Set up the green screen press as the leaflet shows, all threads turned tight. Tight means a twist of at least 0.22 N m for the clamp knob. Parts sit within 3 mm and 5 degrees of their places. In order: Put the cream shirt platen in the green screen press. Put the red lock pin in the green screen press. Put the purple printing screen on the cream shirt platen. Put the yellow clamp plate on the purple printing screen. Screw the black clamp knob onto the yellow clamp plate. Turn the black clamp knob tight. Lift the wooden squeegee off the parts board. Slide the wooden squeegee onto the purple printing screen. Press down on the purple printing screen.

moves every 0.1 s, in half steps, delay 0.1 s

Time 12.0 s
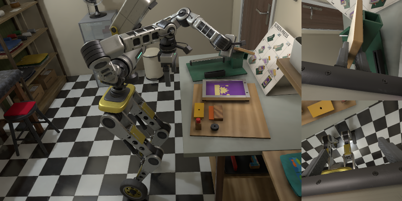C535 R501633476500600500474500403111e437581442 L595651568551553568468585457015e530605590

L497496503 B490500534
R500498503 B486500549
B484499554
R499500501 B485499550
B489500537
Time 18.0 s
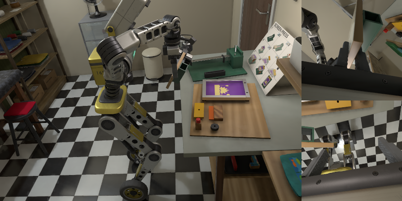C535 R506633492500600500495500400111e451581446 L512660549465512407584547474015e495642660

L512506540489476526500
L511508544488476525500
L508510553488476525500
L502512561489476526500
L500512562490476528500
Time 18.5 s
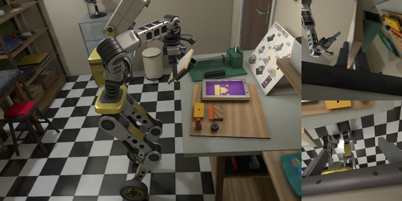C535 R506633492500600500495500400111e451581446 L515663563488497401574566489015e480647671

L499514564489478526500
L494516568489478526500
L491516573490478528500
L487514574490478528500
L484516574490478528500
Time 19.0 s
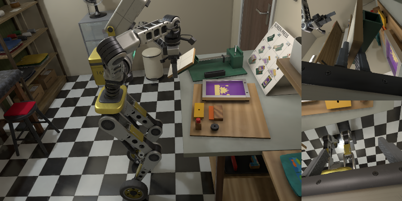C535 R506633492500600500495500400111e451581446 L513667582513489401555583498015e461643680

L478516577490478528500
L475514580492478529500
L473514580492480529500e437452506
L468514578492480529500e438454500
L466512578492480529500
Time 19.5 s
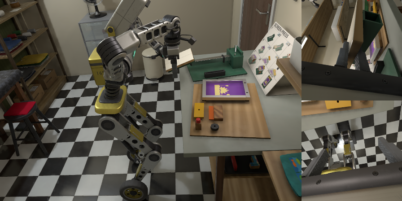C535 R506633492500600500495500400111e451581446 L507673604538491408528596502015e443630683

L463514578492480529500
L463526572493482528500
L465534562495484527500
L476540539496492517500
L489538515497498506500
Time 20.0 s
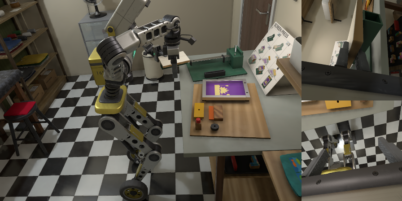C535 R506633492500600500495500400111e451581446 L497680624555500417501600500015e431618681

L499524501497500500500
hold
hold
hold
L500496500499500496500
hold
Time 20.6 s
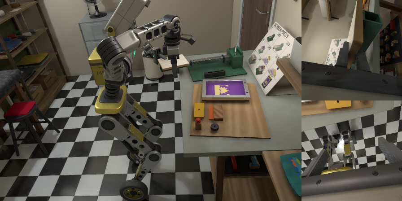C535 R506633492500600500495500400111e451581446 L497684625555501417499600500015e434621681

L506496500497504497500
L517496501497512497500
L525496501499516496500
L525498501499516496500
L525496501499512496500
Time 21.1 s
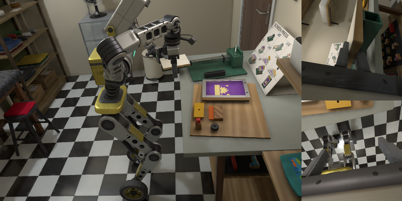C535 R506633492500600500495500400111e451581446 L501684625547500412501600500015e436623682

L523496501
L521496499
L523496501
L524498502
L530496503497500497500
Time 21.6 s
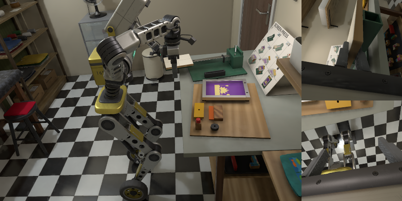C535 R506633492500600500495500400111e451581446 L507684625544500410501600501015e439626683

L544496503
L562496503
L575496505
L578496505
L576496506
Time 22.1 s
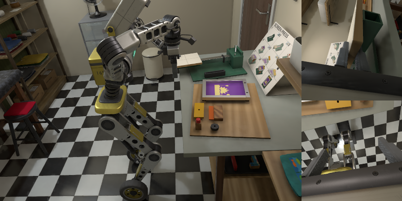C535 R506633492500600500495500400111e451581446 L523684626543500410501600501015e446633683

L576494506
L578494505
L578494505
L576494506
L575494505
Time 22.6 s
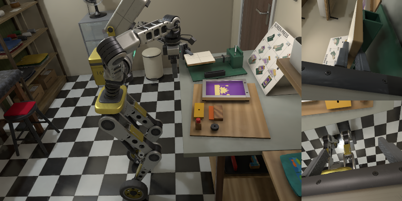C535 R506633492500600500495500400111e451581446 L544684628543501410501600501015e459642680

L564494504
L545494502
L531494501
L524494502e525504488
L517494501
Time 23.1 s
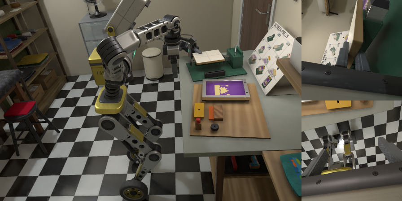C535 R506633492500600500495500400111e451581446 L558684629544501410500600501015e470649676

hold
L503494500
hold
hold
L501496499499500499519
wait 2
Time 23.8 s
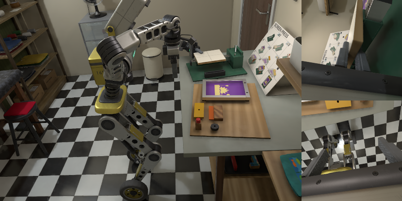C535 R506633492500600500495500400111e451581446 L559684629543501410500600501016e472648675

hold
L499504501
hold
hold
hold
hold
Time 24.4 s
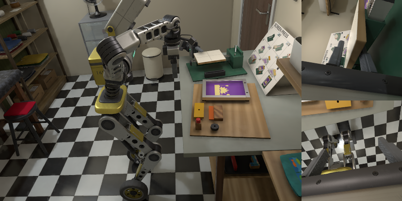C535 R506633492500600500495500400111e451581446 L560683629543500410501600500034e473649674

L489502521
L477502543
L469500555
L469492555
L478462542
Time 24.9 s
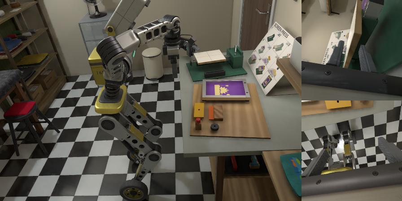C535 R506633492500600500495500400111e451581446 L554683638543500410501600500034e470648676

L488426522
L494404508
L499404501
L500422500
L499448499
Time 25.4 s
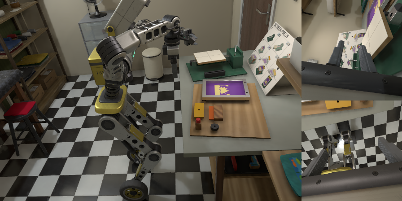C535 R506633491500600500495500400111e451581446 L552662643543500410501600501034e461640680

L500474500
hold
hold
hold
B499500499
B493500490
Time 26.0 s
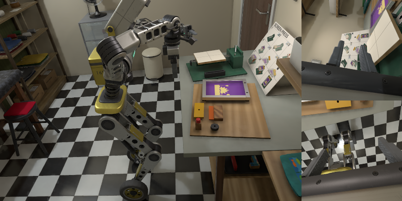C535 R506633492500600500495500400111e451581446 L552657643543500410501600500034e459638681

B480500473
L497498497 B467501456
R493498498 L496496496 B459502445
B456503441
R500500500 B459502444
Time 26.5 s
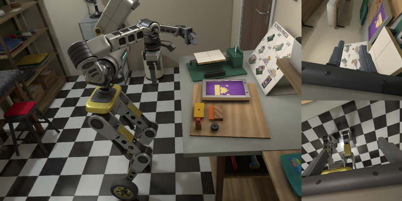C535 R481633482500600500480500402111e425581445 L548657625530500405501600500034e462638677

B467501455
B479501471
L503502503 B493501487
R507500502 B509500491
R506502500 B525500482
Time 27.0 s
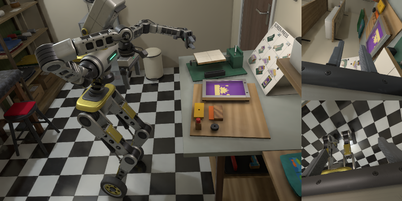C535 R459633478500600500468500405111e394581448 L544657611518500402501600500034e464638673

R503502497 B539499468
B549498458
B555497452
L502500496 B556497451
B553498453
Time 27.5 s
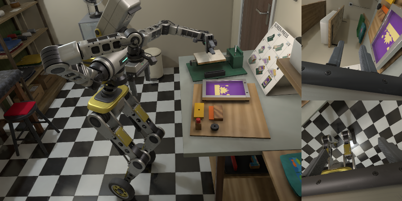C535 R470633460500600500455500411111e400581442 L573657580503500400501600500034e498638655

B545498460
L498498504 B533499470
B519499482
L497498506
hold
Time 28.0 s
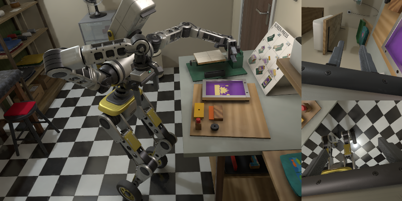C535 R476633445500600500445500417111e405581434 L592657552491500400501600500034e531638633

hold
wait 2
L500500500
hold
hold
L496504493508500503500
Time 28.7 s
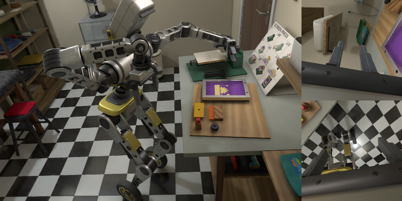C535 R476633446500600500445500417111e405581434 L591657554492500400501600500034e531638633

L488506484518500505500
L479510471527498508500
L469516458532498511508
L461518446535498514500
L454518439536496513500
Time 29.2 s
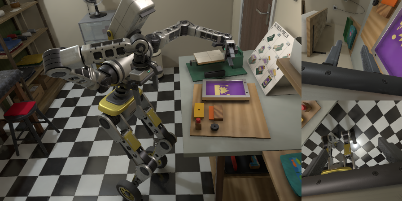C535 R476633446500600500445500417111e405581434 L586660546492521403493597522042e529636635

L450518434536494510500
L449518430535494511500
L446520427535492511500
L444522424536492510500
L442522423536492510500
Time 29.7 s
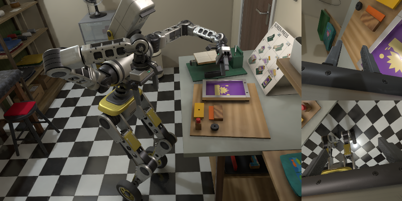C535 R476633446500600500445500417111e405581434 L571665526493552415482583552042e532635632

L442520423535490511500
L442520423535488509500e554484426
L442520423535488509500e556478410
L442520423535486509500e551476396
L442520425536486507500
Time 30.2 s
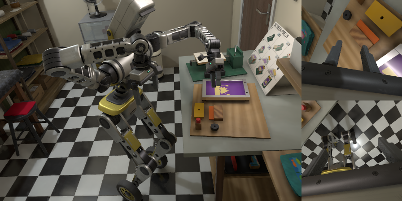C535 R476633446500600500445500417111e405580434 L555671504494577436470560574042e546632614

L444516427535486506500
L444516427534486504500
L446518430534486504500
L448516434534486504500
L450514440535484503500
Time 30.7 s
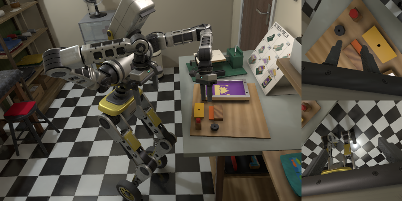C535 R476633446500600500445500417111e405580434 L540676484497594465457531585042e554626578

L454510444534484501500e469472374
L461508452533486500500
L469508463531488499500
L480506478524490500500
L488502490516494499500
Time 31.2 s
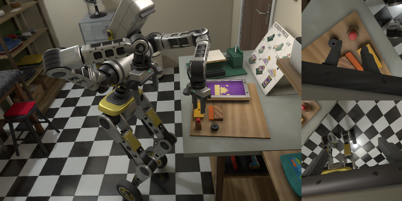C535 R476633446500600500445500417111e405581434 L529679471500600496445503584042e545620546

hold
hold
hold
L503520500500498500500
L503540500
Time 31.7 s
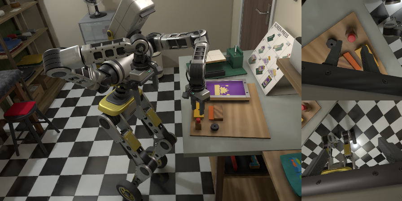C535 R476633446500600500445500417111e405581434 L528679471500600500443500582042e542620541

L501552501499498501500
L501554501
L501546501
L500532500
L499516499
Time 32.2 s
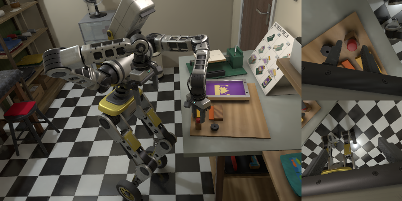C535 R476633446500600500445500417111e405581434 L529692471500600500442500582042e543626541

hold
hold
L500500500500500500460
L500500500500500500460
L500500500500500500473
hold
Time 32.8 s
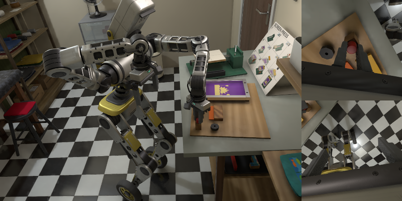C535 R476633446500600500445500417111e405581434 L529693471500600500442500582020e543627541

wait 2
L500480500
L501458501
L501446501
L501444501
L507442507499502501500
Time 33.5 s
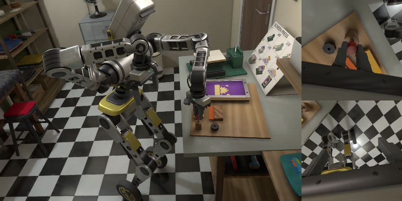C535 R476633446500600500445500417111e405581434 L529686471500600500442500582020e543624542

L519442518498502504500
L541456541497506508500
L560472562494508514500
L565486574492510515500
L563494578492510512500
